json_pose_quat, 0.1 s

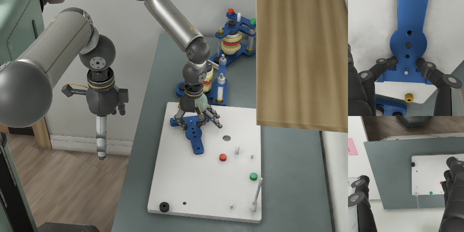R 351 -134 379, 0 0 -100, 0 100 0, 126, tips 0 -75 145, 23 74 147, 0 74 147, -23 74 147. L 542 243 35, 0 0 -100, -96 -27 0, 29, tips 0 26 144, 23 -92 138, 0 -21 146, -23 -94 136. Base. Camera 585 -939 1223, -6 72 -70, 100 9 0
{"right": {"position": [0.351, -0.134, 0.379], "rotation": [0.001, 0.000, -1.000, 0.000], "gripper": 0.126, "thumb": [0.000, -0.075, 0.145], "index": [0.023, 0.074, 0.147], "middle": [0.000, 0.074, 0.147], "ring": [-0.023, 0.074, 0.147]}, "left": {"position": [0.542, 0.243, 0.035], "rotation": [0.001, 0.796, -0.606, -0.002], "gripper": 0.029, "thumb": [0.000, 0.026, 0.144], "index": [0.023, -0.092, 0.138], "middle": [0.000, -0.021, 0.146], "ring": [-0.023, -0.094, 0.136]}, "base": [0.000, 0.000, 0.000]}

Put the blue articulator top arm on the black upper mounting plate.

{"left": {"position": [0.543, 0.243, 0.041], "rotation": [0.001, 0.795, -0.607, -0.002], "gripper": 0.014, "thumb": [0.000, 0.001, 0.134], "index": [0.023, -0.087, 0.141], "middle": [0.000, 0.016, 0.127], "ring": [-0.023, -0.087, 0.141]}}
